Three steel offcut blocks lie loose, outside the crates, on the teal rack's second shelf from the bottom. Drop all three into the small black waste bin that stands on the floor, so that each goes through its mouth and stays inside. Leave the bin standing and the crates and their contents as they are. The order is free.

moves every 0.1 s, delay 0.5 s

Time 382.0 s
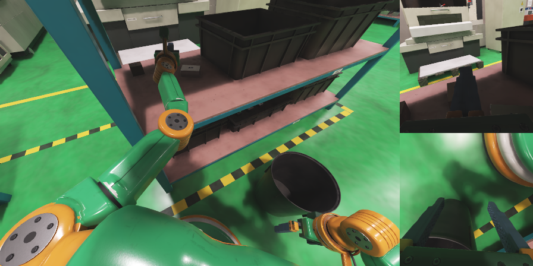C552 R571630251501600500405501530080e583587205 L472550404497501600600500503000e485557295

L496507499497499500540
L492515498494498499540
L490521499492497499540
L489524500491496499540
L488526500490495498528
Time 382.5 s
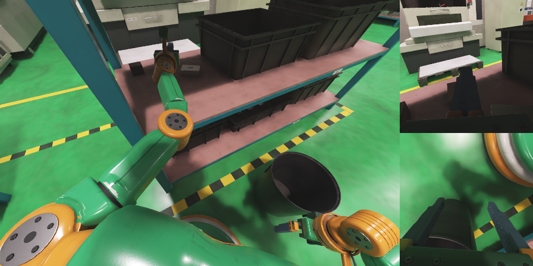C552 R571630251501600500405501530080e583587205 L472550404497501600600500503000e485557295

L489525500490495498500
L492521500492496498500
L494517500494497499500
L495513499495497499500
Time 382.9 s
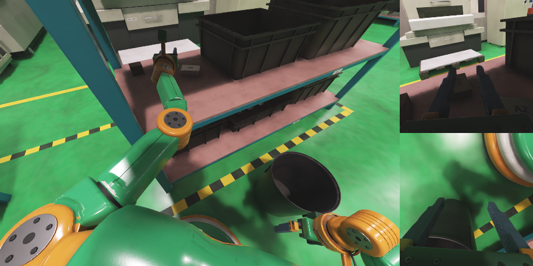C552 R571630251501600500405501530080e583587205 L469557404494510599600500506055e485555295

L497509499
L498504499499499500500
hold
hold
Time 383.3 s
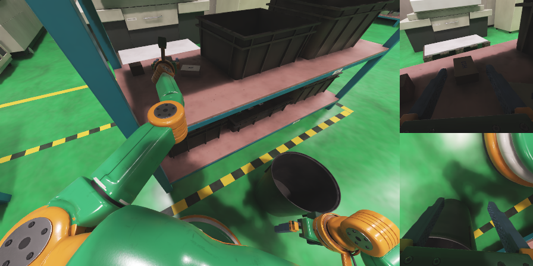C552 R571630251501600500405501530080e583587205 L465567405488522597599499513072e482551297

hold
hold
hold
L499501499
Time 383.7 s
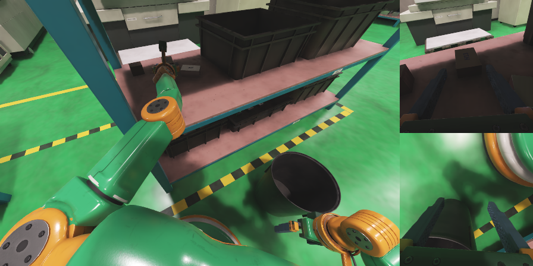C552 R571630251501600500405501530080e583587205 L464570405485525596599499515072e481550298

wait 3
L498500502500501500500
L498501505501503500500
L497501506501504500500
L498500505501504500500
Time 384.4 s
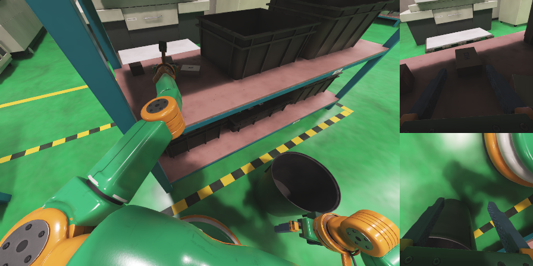C552 R571630251501600500405501530080e583587205 L464570405485526596599499515072e481550298

L498500504
L499500502501502500500
hold
L499500500
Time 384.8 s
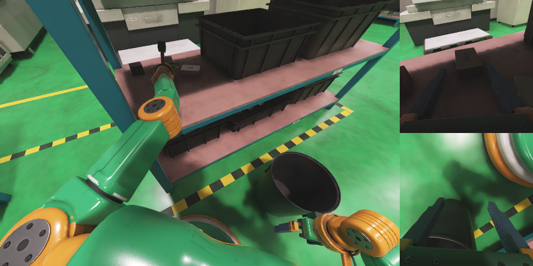C552 R571630251501600500405501530080e583587205 L463571407489525596599499512072e478551299

hold
hold
L501499499500500501460
L501498499500500501460
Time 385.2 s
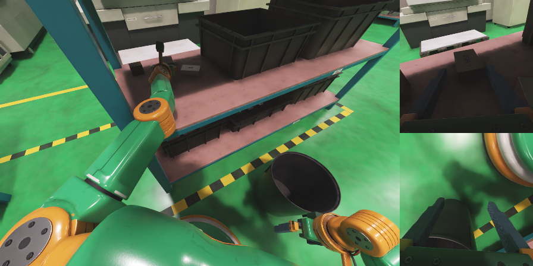C552 R571630251501600500405501530080e583587205 L463571408492524597600499509072e476553300

L500498499500500500460
L499499499500501500460
L500499499500501500490
L500499499500500500490
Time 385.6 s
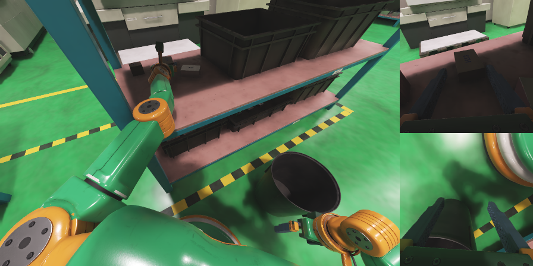C552 R571630251501600500405501530080e583587205 L463571408491524597600500509068e475553300

L500499499500500500490
hold
hold
hold
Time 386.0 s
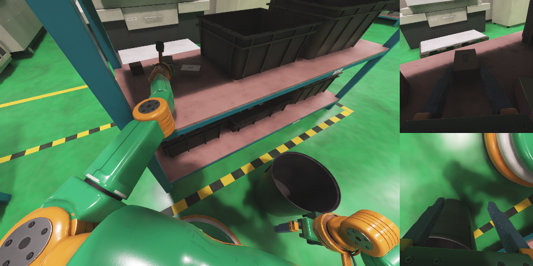C552 R571630251501600500405501530080e583587205 L463571408492524597600500508050e475552300

hold
hold
L501498498
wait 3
L497501495500501501500
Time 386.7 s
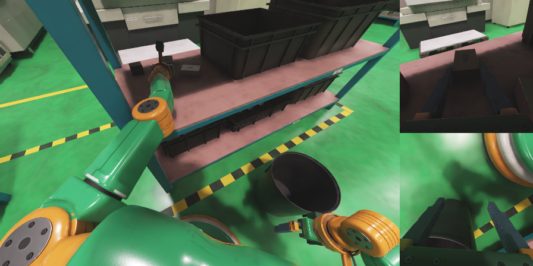C552 R571630251501600500405501530080e583587205 L463571408492524597600500509050e475552300

L497499491500503501500
L496498486500505501500
L496498483500505501500
L496497479500506501500
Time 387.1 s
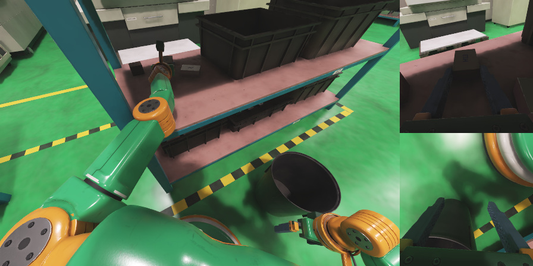C552 R571630251501600500405501530080e583587205 L463571408492525597600500509050e475552300

L495497476501507501500
L495497475501508501500
L495497476501508500500
L496497479501506500500
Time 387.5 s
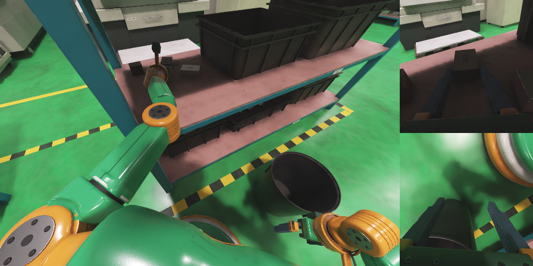C552 R571630251501600500405501530080e583587204 L462571403499525597600500501050e481555297

L496497484501504500526
L498497491501502500500
hold
L500502500500500500500
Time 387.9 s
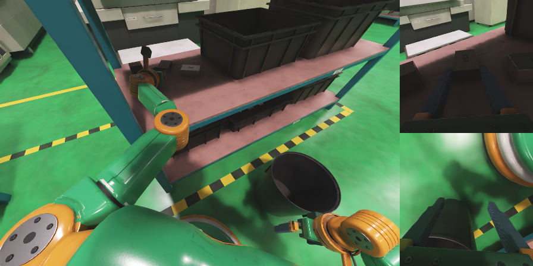C552 R571630251501600500405501530080e583587204 L460571393512525596599500488050e485557295

hold
hold
L499500499
hold
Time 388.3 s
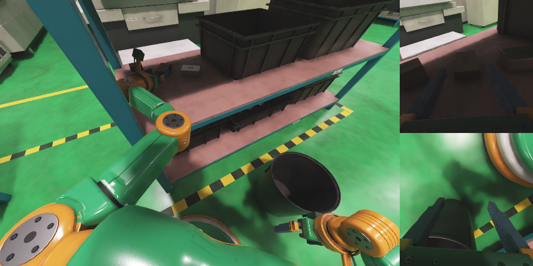C552 R571630251501600500405501530080e583587205 L459570389516524596599501484076e485558295

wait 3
L499500500
hold
L499501500
hold
L500500500
hold
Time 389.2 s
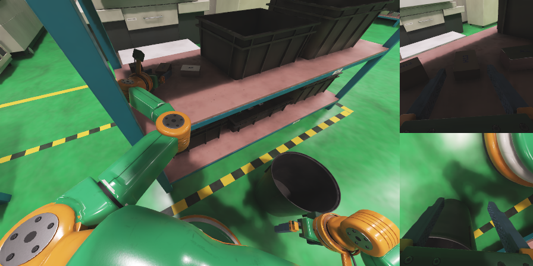C552 R571630251501600500405501530080e583587205 L459570389516524596599501484076e485558295

L500498504499498500504
L500497511496494500500
L501498516493491500500
L502501519492489500500
L503504518494490501500
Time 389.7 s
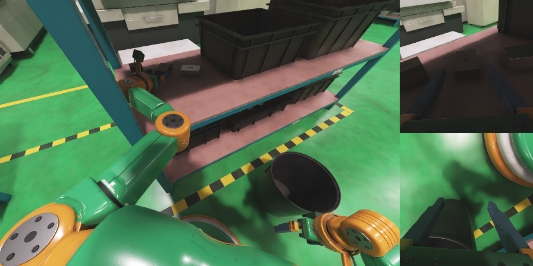C552 R571630251501600500405501530080e583587205 L459571389516525596599501484076e485558295

L503505514497494501500
L502505509499497500500
hold
hold
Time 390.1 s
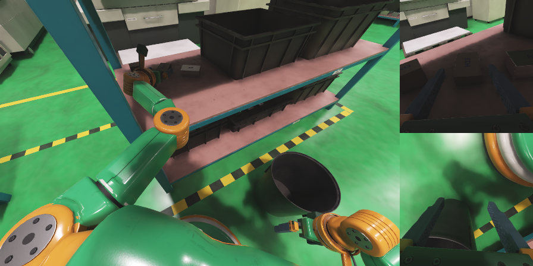C552 R571630251501600500405501530080e583587205 L460570395507532595600500493080e484554296

hold
L500500499500500500460
L500500499500500500460
L499500500500500500460
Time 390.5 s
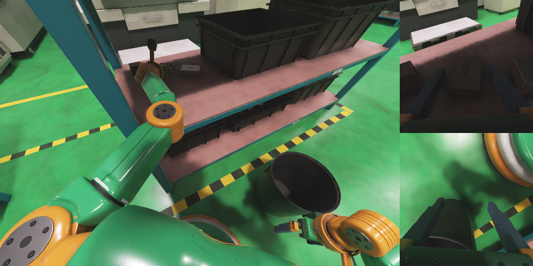C552 R571630251501600500405501530080e583587205 L461572400499536593600501501080e481553298

L500499500500500500460
L499499499500500500490
L499499499500500500490
L499499499500500500490
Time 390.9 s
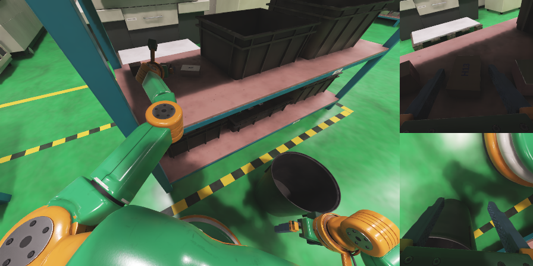C552 R571630251501600500405501530080e583587205 L461572400499536593600501501065e481553297

hold
hold
hold
hold
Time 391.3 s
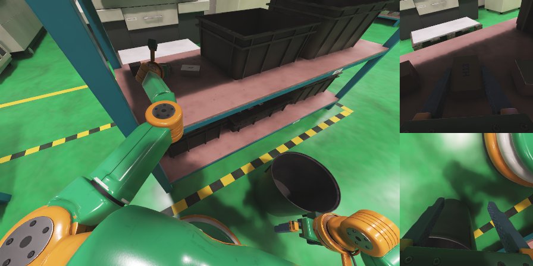C552 R571630251501600500405501530080e583587205 L461572400499536593600500501050e481553297

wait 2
Le499511499
Le497518500
Le495518501
L500498500e493517500
Le490518501
L500498499501500501500e490519500
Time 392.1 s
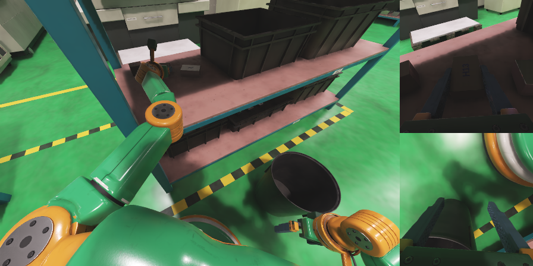C552 R571630251501600500405501530080e583587205 L461572400499536593600500501050e481554297

Le489517500
L500497499e487514501
L503491498501501501500e491508501
L507482495501503502500
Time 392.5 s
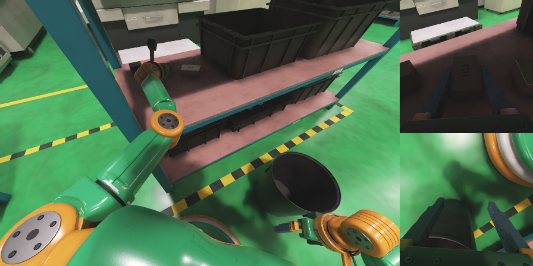C552 R571630251501600500405501530080e583587205 L461572400499537593600500501050e478562298

L514474488501507503500
L523471480501511505500
L531473473502514507500e512505493
L537478469503516507500e513509491
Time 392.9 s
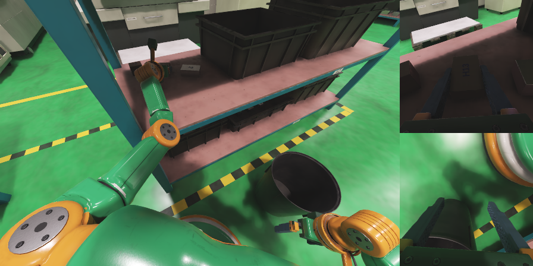C552 R571630251501600500405501530080e583587204 L461572400499537593600501501050e474568298

L542484467503518507500e512511490
L544489466503519507500e507513491
L546493465503519506500e502517491
L547496464503519505500e498519491
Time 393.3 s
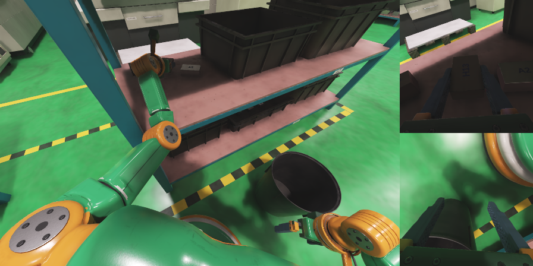C552 R571630251501600500405501530080e583586204 L469563393508537593599506489050e478568296

L548499464503519504500e498519490
L548501464504518504500e498518490
L548503465504518503500e497518489
L548505465504518502500e500516488
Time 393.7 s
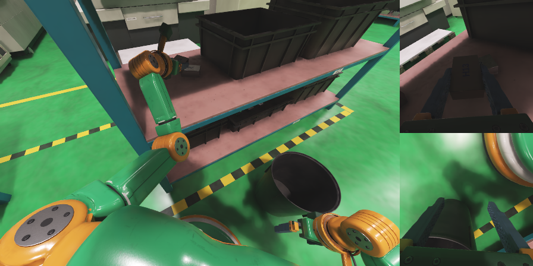C552 R571630251501600500405501530080e583587205 L486558379528536589592517464050e482575291

L547507465503517501500e499515487
L547509465503516501500e499514487
L546511465503516500500e497514487
L546512465503516499500e498513487
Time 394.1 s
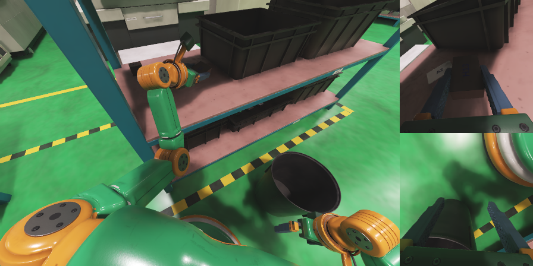C552 R571630251501600500405501530080e583587205 L507559363548534581578525443050e481582287

L545513466502515499500e502511485
L545515467502514499500e500510488
L544516467502514499500e498509489
L543518467502514498500e496507493
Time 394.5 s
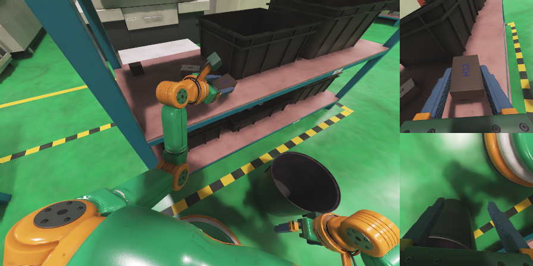C552 R571631251501600500405501530080e583587205 L527564348565533569562530427050e480589281

L542519467501513498500e497506494
L541521468500512498500e498503497
L540522469499512497500e500501497
L538524470499512497500e502500498
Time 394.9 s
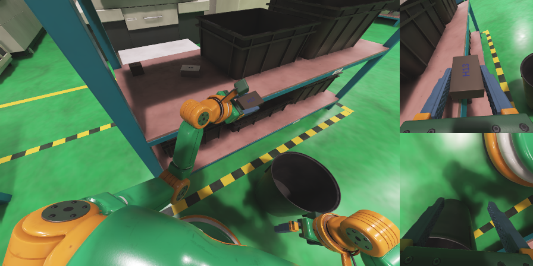C552 R571630251501600500405500530080e583587205 L547572334578531555546532417050e480593275

L537526470498511498500e503498502
L535527470498510498500e505494505
L532530471497510498500e507492506
L530533472495509499500e510489507
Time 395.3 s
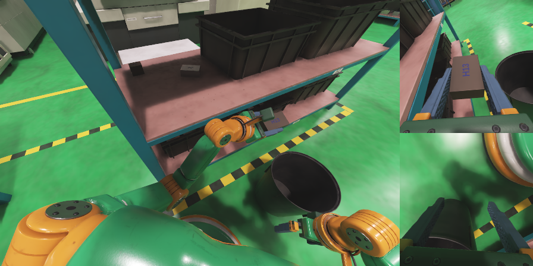C552 R571630251501600500405501530080e583587205 L566582320587529539530531410050e480595273

L524533476494507500500e511487508
L516530480494505500500e511487507
L509527485494503500500e510487506
L504524489494502501500
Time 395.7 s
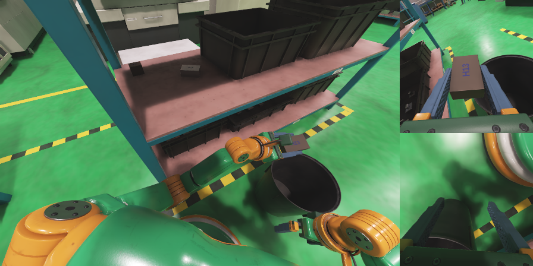C552 R570631251501600500405501530080e583587205 L583596307593528524516527405050e482593274

L500519493495501501500
L498514496497500501500
L498507498498500501500
L499500499499500500500
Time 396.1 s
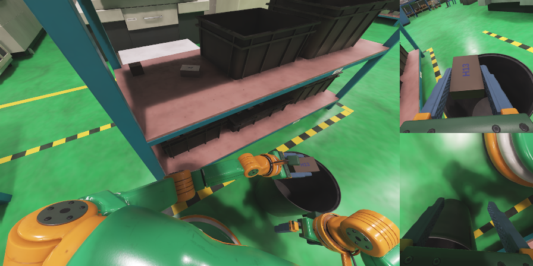C552 R570630251501600500405501530080e583587205 L592612297594531512506518402050e487588277

hold
hold
hold
hold
